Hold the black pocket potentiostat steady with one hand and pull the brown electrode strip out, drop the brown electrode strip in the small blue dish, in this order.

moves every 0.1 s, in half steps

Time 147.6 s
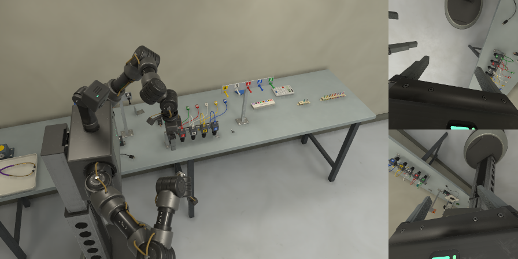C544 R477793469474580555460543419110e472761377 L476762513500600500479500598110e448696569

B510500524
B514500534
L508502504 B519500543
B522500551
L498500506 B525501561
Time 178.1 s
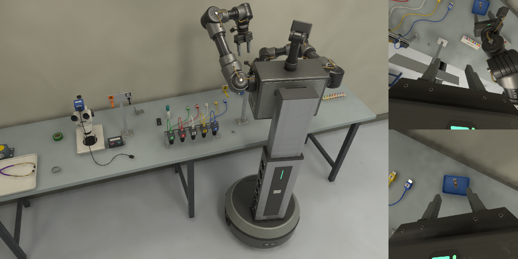C544 R592862754467592523557500582060e670772728 L579780719513597479585500553060e525705688

R508480490
R504492496
R500498498
hold
hold
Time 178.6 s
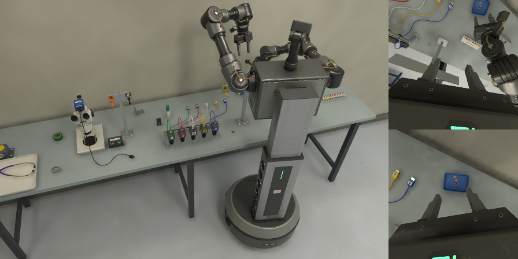C544 R593860753467592523557500582060e671770728 L579780719513597479585500553060e525705688

hold
hold
hold
hold
hold
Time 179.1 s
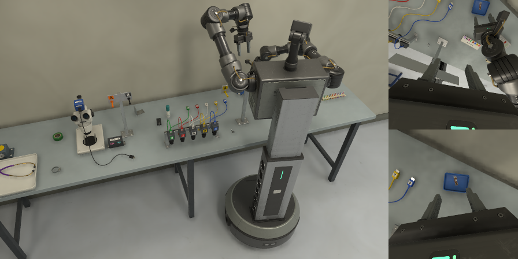C544 R593860753467592523557500582060e671770728 L579780719513597479585500553060e525705688

done
